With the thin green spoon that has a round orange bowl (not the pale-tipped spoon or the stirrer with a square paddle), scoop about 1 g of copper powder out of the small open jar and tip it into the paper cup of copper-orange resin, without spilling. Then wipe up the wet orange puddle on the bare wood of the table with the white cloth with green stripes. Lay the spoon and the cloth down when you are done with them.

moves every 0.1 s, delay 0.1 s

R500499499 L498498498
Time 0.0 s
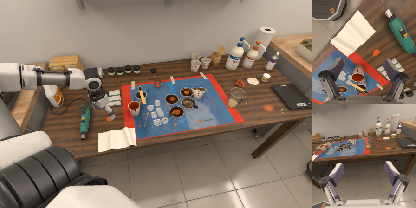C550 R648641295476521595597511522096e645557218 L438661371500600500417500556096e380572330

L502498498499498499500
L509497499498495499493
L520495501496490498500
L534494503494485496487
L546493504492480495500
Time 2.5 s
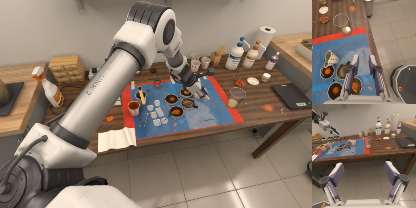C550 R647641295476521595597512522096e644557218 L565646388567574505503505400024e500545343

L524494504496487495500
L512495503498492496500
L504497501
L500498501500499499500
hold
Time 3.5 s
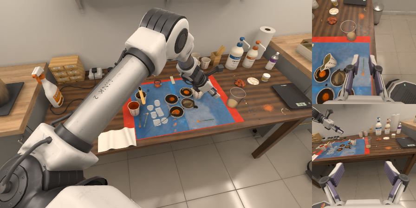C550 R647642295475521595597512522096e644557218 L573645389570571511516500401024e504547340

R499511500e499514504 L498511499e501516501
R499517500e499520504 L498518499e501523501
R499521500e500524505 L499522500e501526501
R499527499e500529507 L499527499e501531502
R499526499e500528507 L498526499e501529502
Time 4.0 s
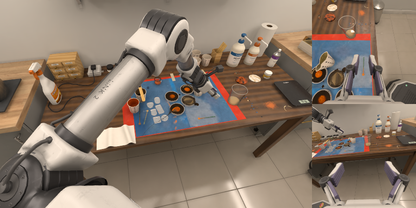C550 R647642295475521595597511523096e644558219 L573646389570571511516500401024e504547341

R498523499e499525506 L498523499e501527502
R498518500e499521504 L498519499e501524501
R498518499e499522503 L498519499e501524501
R499518499e499522503 L498519499e501524501
R499518499e499522503 L499519499e501524501
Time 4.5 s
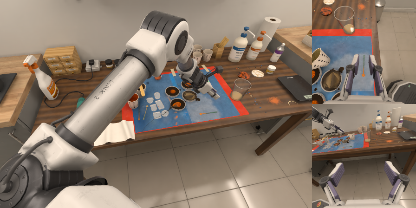C550 R647643295475521595597512523096e644558219 L573646389570571511516500401024e505548341

R499519500e499522504 L499519499e501524501
R498518500e499521503 L498519499e501524501
R498519500e499522503 L498520499e500525501
R499520500e499524503 L498521499e501526501
R499522499e500525503 L499522499e501527501
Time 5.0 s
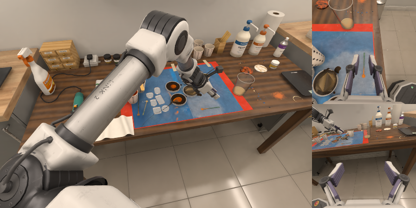C550 R647643295476521595597512522096e644558219 L573646389570571511516500401024e505548341

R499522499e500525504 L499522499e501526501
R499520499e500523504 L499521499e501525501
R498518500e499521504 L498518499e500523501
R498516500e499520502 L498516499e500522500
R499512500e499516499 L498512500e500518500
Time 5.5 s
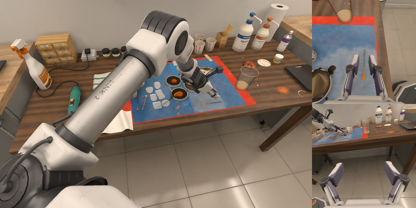C550 R647643295475521595597512523096e644558219 L573646389570571511516500401024e504547341

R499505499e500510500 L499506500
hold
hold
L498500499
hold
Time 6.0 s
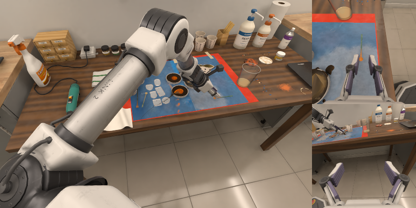C550 R647641295476521595597512522096e644557218 L573644390570571511516500401024e504547340

hold
hold
L504500501
L510500503
L519502506
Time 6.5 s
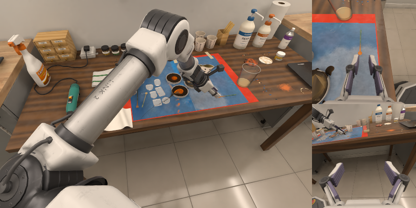C550 R647641295476521595597512522096e644557218 L575645390570571511516500401024e505548340

L527503509500499500500
L531503510
R499499500 L531502511500499499497
L525504508
L517507506500499499495
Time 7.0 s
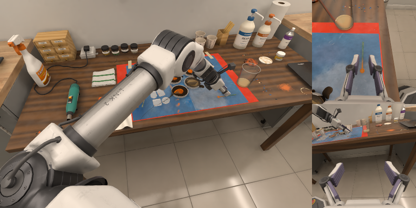C550 R647642295476521595597512522096e644557218 L590647395570571511516499401021e511561339

L508508503
L502509500
L499507499
L498505499
hold
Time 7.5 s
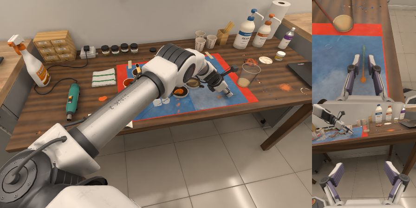C550 R647641295476521595597512522096e644557218 L593651396570571512517499401019e512568340

hold
hold
hold
hold
L497498498
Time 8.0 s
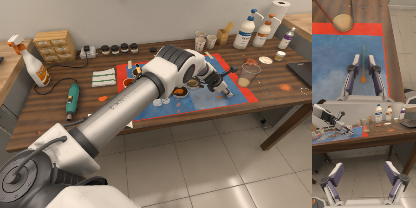C550 R647641295476521595597512522096e644557218 L593651396570571512517499402019e512568340

hold
L497498498
hold
hold
hold
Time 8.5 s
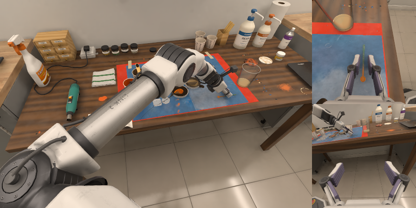C550 R647641295476521595597512522096e644557218 L592651396570571512517499402019e512567340

L498500499
L497501498
L497502498
L497502499
L498502499
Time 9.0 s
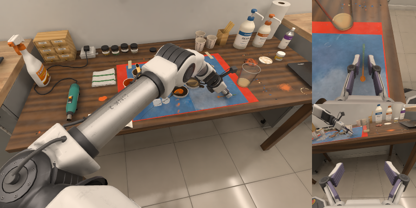C550 R647641295476521595597512522096e644557218 L592652396570571512517499402019e512568340

L498502499
L498502498
L498502498
L498503499
L498503499
